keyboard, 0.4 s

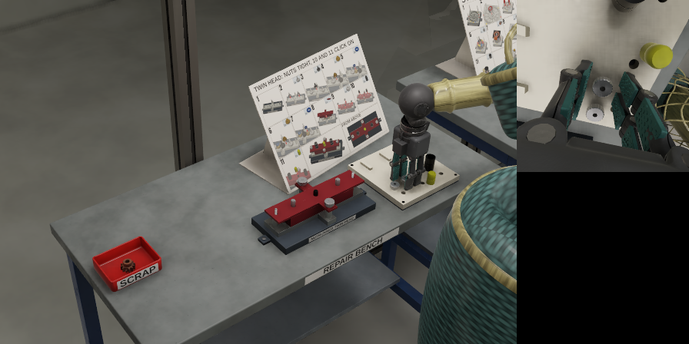R 384 1170 1525, 1 100 0, 59 0 -81, 38. Base. Camera 1211, 0 60 80, 100 0 0

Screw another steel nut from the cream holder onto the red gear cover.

> x36
